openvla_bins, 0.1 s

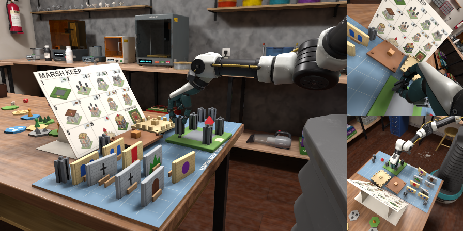R 21 14 931, 0 96 27, -86 -14 49, 19, tips 15 29 124, 24 63 125, 6 63 125, -10 43 56, -22 42 51. Base. Camera 357, 0 -96 -27

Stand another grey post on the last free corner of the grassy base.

128 128 128 128 128 128 11 128 126 128 128 128 128 128 129 129 128 128 128 128 128 128 128 128 128
